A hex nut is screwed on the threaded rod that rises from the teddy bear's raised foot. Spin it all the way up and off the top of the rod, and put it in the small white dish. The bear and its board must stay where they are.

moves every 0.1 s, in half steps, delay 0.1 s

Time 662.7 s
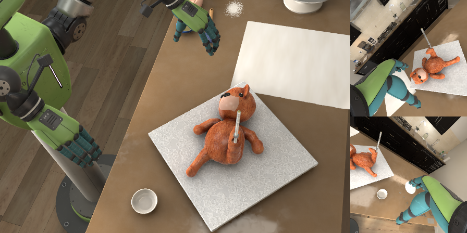C557 R426688358501600500588499452096t515488623i521606624m504606625r487607622l472604602e338664319 L497701444500600500412500547096t515512623i521394624m504394625r487393622l472396602e442661535

hold
L502500501
L504500508500498500500
L509500520498496499500
L517498534497492498500
L524498544495490496500e486518530
L528500555494488495500e484524536
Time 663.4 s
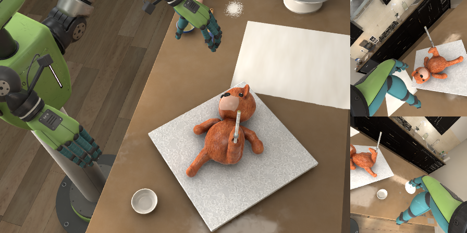C557 R426688358501600500588499452096t515488623i521606624m504606625r487607622l472604602e338664319 L499701448501600498410502544096t515512623i521394624m504394625r487393622l472396602e441663537

L530504565494486495500e484534543
L533512572492486497500e484544546
L533518574491486498500e486554547
L533526574490486497500e488564547
L531536568490486497500e492570542
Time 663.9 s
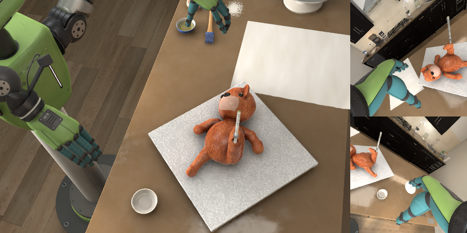C557 R426688358501600500588499452096t515488623i521606624m504606625r487607622l472604602e338664319 L508703466505600491406508532096t515512623i521394624m504394625r487393622l472396602e437674549

L530546559490488500500e497576536
L530554546490490500500e503584528
L526560528490494500500e511588519
L522564507490498503500e519590508
L520564485492502501500e527588495
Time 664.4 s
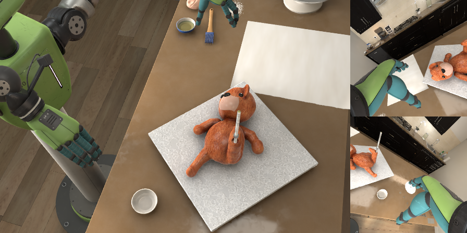C557 R426688358501600500588499452096t515488623i521606624m504606625r487607622l472604602e338664319 L516716480507598481403511522096t515512623i521394624m504394625r487393622l472396602e437696558

L516562464493506499500e534584483
L513558442494510498500e542582472
L510548423495512496500e549572460
L505534407497516495500e554560448
L498526396499518492500e554548441
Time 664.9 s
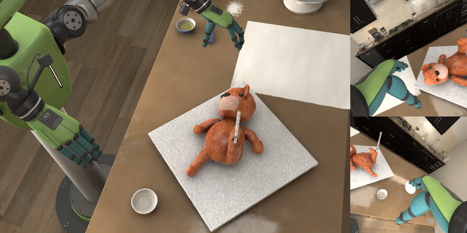C557 R426688358501600500588499452096t515488623i521606624m504606625r487607622l472604602e338664319 L521731468506596474405513527096t515512623i521394624m504394625r487393622l472396602e448719552

L493514390500520490500e555536437
L488504389501520488500e552524434
L483496392504520485500e548512433
L478488393505520484500e545504434
L474482400505518484500e541496435
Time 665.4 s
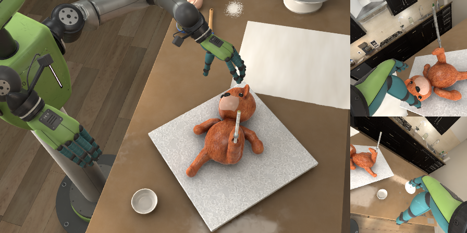C557 R426688358501600500588499452096t515488623i521606624m504606625r487607622l472604602e338664319 L519735438511596474413522545096t515512623i521394624m504394625r487393622l472396602e462728535

L474480410505518484500e533490442
L474482423504516485500e528486448
L475482435504514485500e522486456
L478482447503510487500e517486462
L484486459503508490500e514488470
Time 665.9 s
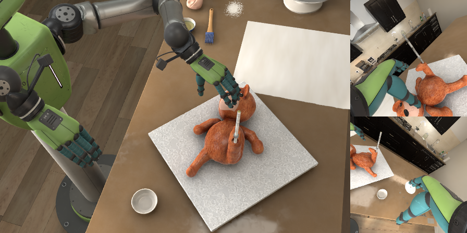C557 R426688358501600500588499452096t515488623i521606624m504606625r487607622l472604602e338664319 L512730415521595477425531559096t515512623i521394624m504394625r487393622l472396602e471725519

L488492473502506494500e508490481
L494494485501504496500
L497498495
hold
hold
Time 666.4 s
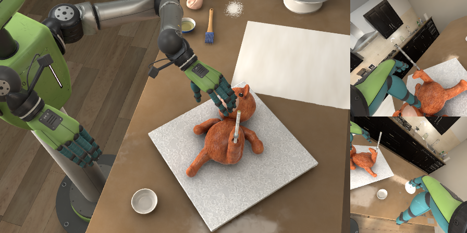C557 R426688358501600500588499452096t515488623i521606624m504606625r487607622l472604602e338664319 L509727408526594477430534563096t515512623i521394624m504394625r487393622l472396602e474723514

hold
L507518495
L514538488
L518548484
L517544485
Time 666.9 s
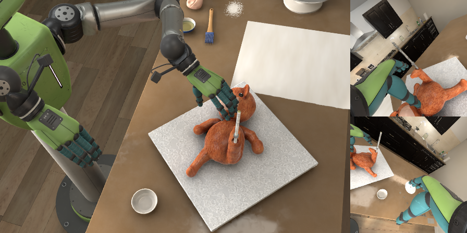C557 R426688358501600500588499452096t515488623i521606624m504606625r487607622l472604602e338664319 L511733406525594477430534563096t515512623i521394624m504394625r487393622l472396602e474725513

L509526492
hold
hold
hold
hold
L488506480
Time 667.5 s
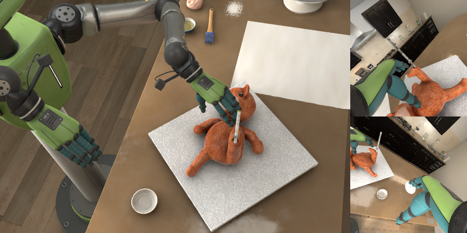C557 R426688358501600500588499452096t515488623i521606624m504606625r487607622l472604602e338664319 L513737405525594477430534563096t515512623i521394624m504394625r487393622l472396602e474727512

L476510463
L482510458
L499504469
L504502482
hold
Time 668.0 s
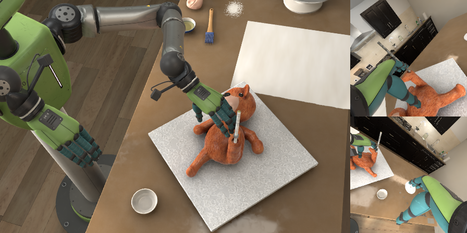C557 R426688358501600500588499452096t515488623i521606624m504606625r487607622l472604602e338664319 L510739397525594477430534563096t515512623i521394624m504394625r487393622l472396602e475729505

hold
L501500498
L504500495
hold
hold
Lm500497500
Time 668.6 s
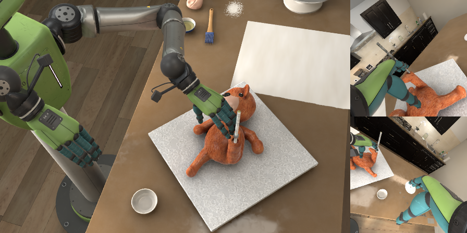C557 R426688358501600500588499452096t515488623i521606624m504606625r487607622l472604602e338664319 L511739396526594477430534563096t515512623i521394624m504396626r487393622l472396602e475729504

hold
L498500496m500496499
L481502472m500495499e506496477
L464504459
L480502499
L514500557m500501500
L549500567m500502500
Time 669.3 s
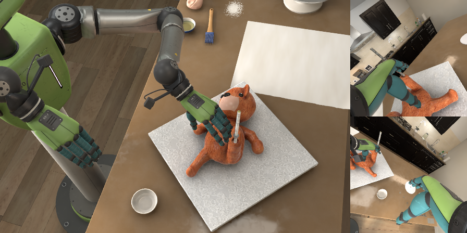C557 R425688357501600500588499452096t515488623i521606624m504606625r487607622l472604602e338664319 L506739392526594477430534563096t515512623i521394624m504391625r487393622l472396602e476729501

L564500538
L525500491
L472498458
L444500438e512500446
L448500443
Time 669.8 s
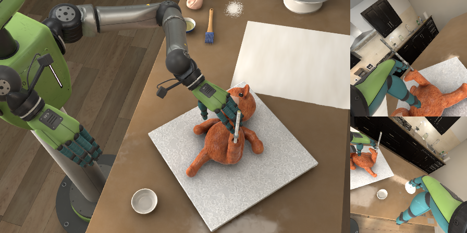C557 R426688358501600500588499452096t515488623i521606624m504606625r487607622l472604602e338664319 L513739398525594477430534562096t515512623i520396625m504393625r487393622l472396602e475729505

L477500500
L511500554
L550500565
L564500538
L526500493
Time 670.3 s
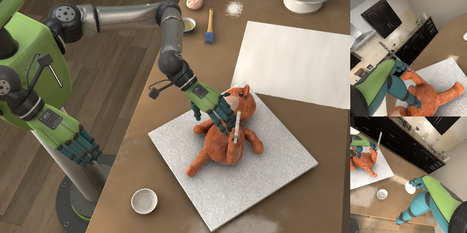C557 R426688358501600500588499452096t515488623i521606624m504606625r487607622l472604602e338664319 L511739400526594477430534563096t515512623i521394624m504394625r487393622l472396602e475729508

L472498458
L446500439e512500446
L448500443i502497499
L476500499
L511500554
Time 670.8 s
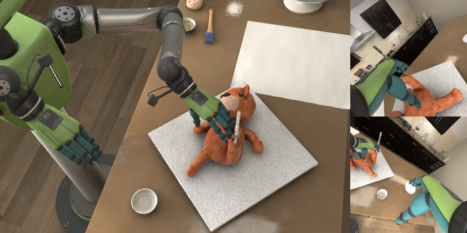C557 R426688358501600500588499452096t515488623i521606624m504606625r487607622l472604602e338664319 L507739391526594477430534562096t515512623i521394624m504394625r487394622l472396602e476729500

L550500565i500499500
L565500537
L526500493
L472498458
L444500438e512500446
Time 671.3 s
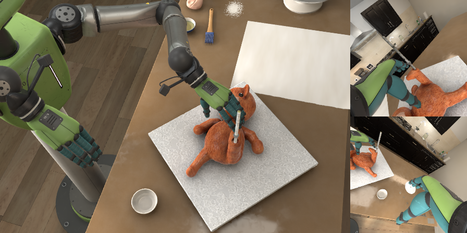C557 R426688358501600500588499452096t515488623i521606624m504606625r487607622l472604602e338664319 L516739400525594477430534563096t515512623i520395624m504394625r487393622l472396602e475729508

L448500443
L474500497m502497500
L509500553
L550500565
L564500538
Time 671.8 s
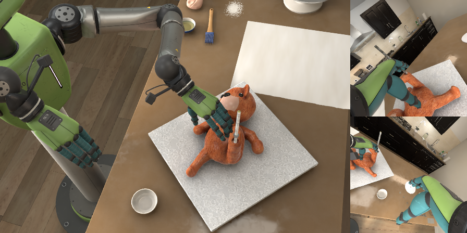C557 R426688358501600500588499452096t515488623i521606624m504606625r487607622l472604602e338664319 L508739397526594477430534562096t515512623i521394624m504393625r487393622l472396602e475729505

L523500493m499500500
L472500458
L446500437e512500446
L449500445
L476498499m502497500
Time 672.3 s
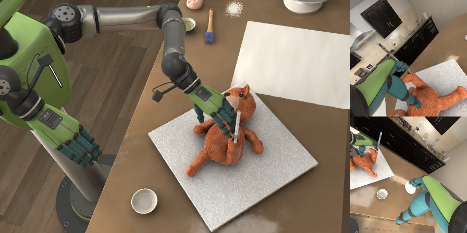C557 R426688358501600500588499452096t515488623i521606624m504606625r487607622l472604602e338664319 L510739394525594477430534562096t515512623i521395624m502396626r487394622l472396602e476729502

L509500553
L549500567
L566500539
L526500493
L472498458
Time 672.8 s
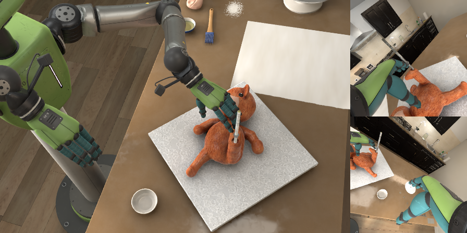C557 R426688358501600500588499452096t515488623i521606624m504606625r487607622l472604602e338664319 L515739401525594477430534563096t515512623i521394624m504393626r487393622l472396602e474728509

L444500438e512500446
L448500443
L477500497m501497499
L512500556
L548500566
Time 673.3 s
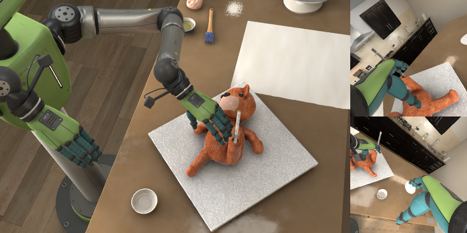C557 R426688357501600500588499452096t515488623i521606624m504606625r487607622l472604602e338664319 L506738392526594477430534563096t515512623i521394624m504394626r487393622l472396602e476729501

L563500540
L525500491
L474498456
L446500437e512500446
L448500443
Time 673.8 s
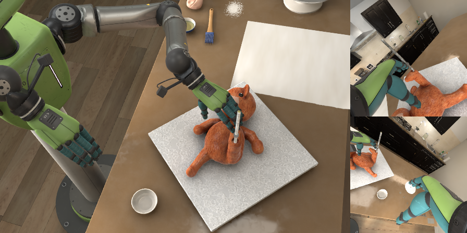C557 R426688358501600500588499452096t515488623i521606624m504606625r487607622l472604602e338664319 L513738398525594477430534562096t515512623i520397625m504394625r487393622l472396602e475729505

L476500499
L509500553
L549500567
L564500538
L526500493
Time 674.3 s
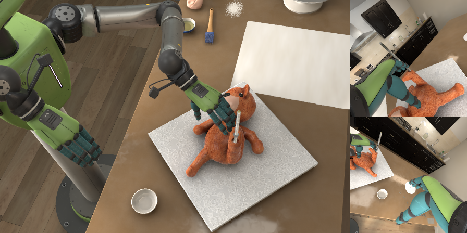C557 R426688358501600500588499452096t515488623i521606624m504606625r487607622l472604602e338664319 L511738400526594477430534563096t515512623i521394624m504393625r487393622l472396602e475728508

L472498458
L444500438e512500446
L446500442
L475500496
L511500554
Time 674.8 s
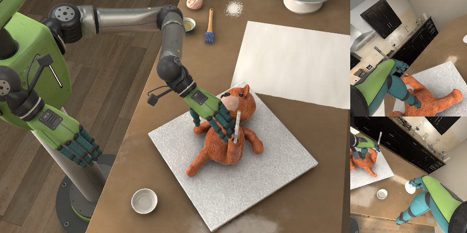C557 R426688358501600500588499452096t515488623i521606624m504606625r487607622l472604602e338664319 L507738391526594477430534562096t515512623i521394624m504394625r487394622l472396602e476728500

L549500567
L564500538
L528500494
L474498459
L444500438e512500446
